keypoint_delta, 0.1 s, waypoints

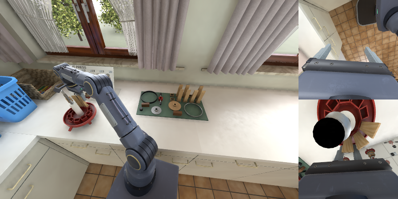R -482 515 506, 0 100 0, -92 0 40, 27. L -503 279 -106, 1 100 0, 86 -1 -51, 110. Base. Head -74 46. Camera 663, 0 72 69, 100 0 0

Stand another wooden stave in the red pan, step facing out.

R500501500505499497495499502 L500500501500500500500500499 B501500500 E505500
